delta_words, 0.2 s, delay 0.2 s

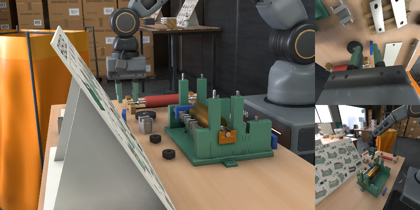R -84 222 944, 0 100 -1, -98 0 -18, 28. Base. Camera 297, -1 25 97, 100 3 0

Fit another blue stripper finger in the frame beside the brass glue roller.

R left 11 down 14 away 13 cw 9
